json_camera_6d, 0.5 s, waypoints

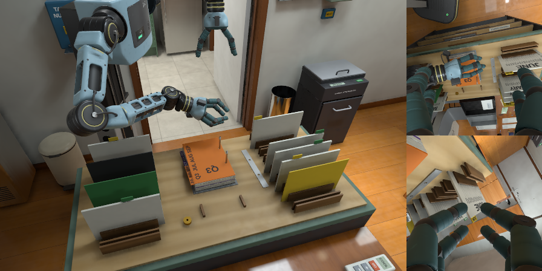R 77 -77 1027, 92 27 28, 14 -91 39, 16, tips 19 -16 131, 19 16 131, -19 17 131, -19 -16 131. L 47 -305 967, 3 89 46, 100 -5 4, 112, tips 19 66 131, 19 -66 131, -19 -66 131, -19 66 131. Base. Camera 768, -2 -76 -65
{"right": {"position": [0.077, -0.077, 1.027], "rotation": [-0.360, 0.322, 0.875, 0.141, -0.909, 0.393], "gripper": 0.016, "thumb": [0.019, -0.016, 0.131], "index": [0.019, 0.016, 0.131], "middle": [-0.019, 0.017, 0.131], "ring": [-0.019, -0.016, 0.131]}, "left": {"position": [0.047, -0.305, 0.967], "rotation": [-0.058, -0.453, 0.890, 0.998, -0.053, 0.039], "gripper": 0.112, "thumb": [0.019, 0.066, 0.131], "index": [0.019, -0.066, 0.131], "middle": [-0.019, -0.066, 0.131], "ring": [-0.019, 0.066, 0.131]}, "base": [0.000, 0.000, 0.000]}

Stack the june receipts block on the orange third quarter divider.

{"right": {"position": [0.165, -0.063, 0.992], "rotation": [-0.647, 0.626, 0.434, -0.185, -0.682, 0.708], "gripper": 0.017, "thumb": [0.019, -0.017, 0.131], "index": [0.019, 0.017, 0.131], "middle": [-0.019, 0.017, 0.131], "ring": [-0.019, -0.016, 0.131]}, "left": {"position": [0.046, -0.305, 0.967], "rotation": [-0.058, -0.452, 0.890, 0.998, -0.052, 0.039], "gripper": 0.112, "thumb": [0.019, 0.066, 0.131], "index": [0.019, -0.066, 0.131], "middle": [-0.019, -0.066, 0.131], "ring": [-0.019, 0.066, 0.131]}, "base": [0.000, 0.000, 0.000]}
